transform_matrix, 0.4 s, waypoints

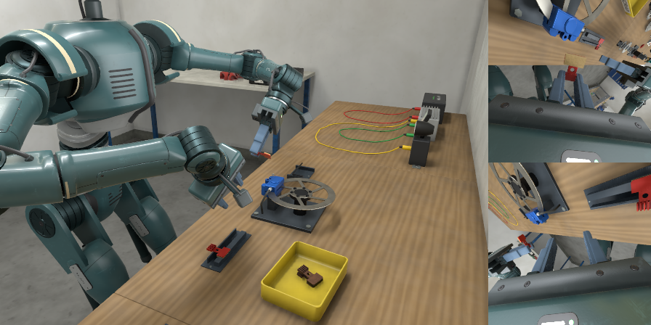R 409 -128 111, -1 70 -72, -35 -68 -65, 47. L 413 43 143, -21 -64 -73, 13 -76 63, 17. Base. Camera 658 -777 476, -29 87 -39, 95 32 0
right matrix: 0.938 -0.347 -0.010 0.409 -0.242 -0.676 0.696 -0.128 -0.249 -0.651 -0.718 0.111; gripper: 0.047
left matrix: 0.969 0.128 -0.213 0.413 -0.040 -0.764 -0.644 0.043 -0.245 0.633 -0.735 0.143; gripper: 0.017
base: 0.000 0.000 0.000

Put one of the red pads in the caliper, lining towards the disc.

right matrix: 0.974 -0.224 -0.022 0.404 -0.206 -0.927 0.313 -0.172 -0.091 -0.301 -0.949 0.077
left matrix: 0.992 -0.050 -0.115 0.422 -0.081 -0.956 -0.281 0.065 -0.096 0.288 -0.953 0.118; gripper: 0.000
